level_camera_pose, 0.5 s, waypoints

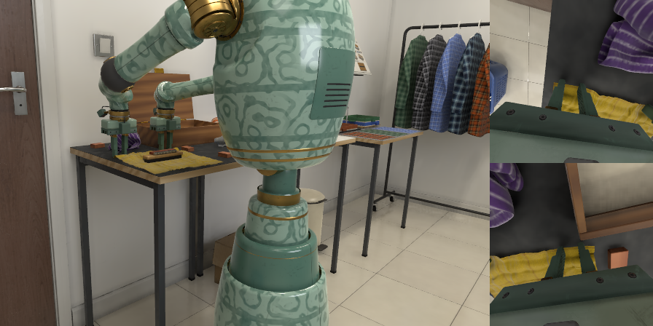R -296 280 1445, -2 100 1, 65 0 76, 26. L -431 280 1317, -3 100 3, 67 0 74, 25. Base. Camera 1094, 1 22 98, 100 -4 0
R426570611498600501565500576026 L392570579497600503567500574025 B500500500

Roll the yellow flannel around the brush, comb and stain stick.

R425571610497600501565501576026 L394571581497600503567500574025
